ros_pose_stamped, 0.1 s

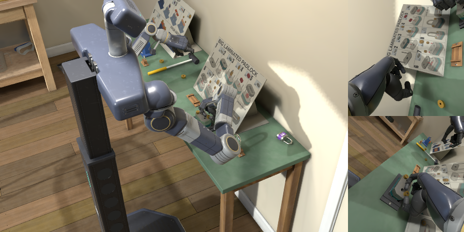R 428 74 56, 0 0 -100, -9 100 0, 8, tips 13 31 106, 23 63 109, 6 45 70, -10 42 62, -22 40 56. L 496 426 183, 49 13 -86, -64 73 -25, 14, tips 17 -26 106, 17 -68 108, 7 -43 74, -10 -40 66, -22 -39 59. Base. Camera -298 -1254 1346, 30 71 -64, 90 -42 -5
right_pose: {position: {x: 0.4285, y: 0.0743, z: 0.0564}, orientation: {x: 0.046, y: -0.999, z: -0.001, w: 0.001}}
right_gripper: {position: 0.0078}
right_thumb: {thumb_x: 0.0132, thumb_y: 0.0313, thumb_z: 0.1060}
right_index: {index_x: 0.0231, index_y: 0.0633, index_z: 0.1087}
right_middle: {middle_x: 0.0063, middle_y: 0.0450, middle_z: 0.0699}
right_ring: {ring_x: -0.0098, ring_y: 0.0421, ring_z: 0.0619}
right_little: {little_x: -0.0219, little_y: 0.0401, little_z: 0.0559}
left_pose: {position: {x: 0.4956, y: 0.4259, z: 0.1830}, orientation: {x: -0.368, y: 0.892, z: -0.036, w: 0.258}}
left_gripper: {position: 0.0143}
left_thumb: {thumb_x: 0.0171, thumb_y: -0.0262, thumb_z: 0.1064}
left_index: {index_x: 0.0171, index_y: -0.0680, index_z: 0.1077}
left_middle: {middle_x: 0.0066, middle_y: -0.0432, middle_z: 0.0737}
left_ring: {ring_x: -0.0097, ring_y: -0.0404, ring_z: 0.0656}
left_little: {little_x: -0.0215, little_y: -0.0393, little_z: 0.0592}
base: {forward: 0.0000, left: 0.0000, turn_left: 0.000}

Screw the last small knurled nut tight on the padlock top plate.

right_pose: {position: {x: 0.4286, y: 0.0746, z: 0.0566}, orientation: {x: 0.046, y: -0.999, z: -0.001, w: 0.000}}
right_gripper: {position: 0.0026}
right_thumb: {thumb_x: 0.0063, thumb_y: 0.0348, thumb_z: 0.1060}
right_index: {index_x: 0.0286, index_y: 0.0581, index_z: 0.1082}
right_middle: {middle_x: 0.0062, middle_y: 0.0450, middle_z: 0.0700}
right_ring: {ring_x: -0.0098, ring_y: 0.0420, ring_z: 0.0615}
right_little: {little_x: -0.0216, little_y: 0.0401, little_z: 0.0556}
left_pose: {position: {x: 0.4955, y: 0.4258, z: 0.1831}, orientation: {x: -0.368, y: 0.892, z: -0.036, w: 0.258}}
left_gripper: {position: 0.0147}
left_thumb: {thumb_x: 0.0174, thumb_y: -0.0263, thumb_z: 0.1064}
left_index: {index_x: 0.0169, index_y: -0.0680, index_z: 0.1076}
left_middle: {middle_x: 0.0066, middle_y: -0.0439, middle_z: 0.0730}
left_ring: {ring_x: -0.0098, ring_y: -0.0404, ring_z: 0.0657}
left_little: {little_x: -0.0214, little_y: -0.0395, little_z: 0.0586}
base: {forward: -0.0001, left: 0.0002, turn_left: 0.000}
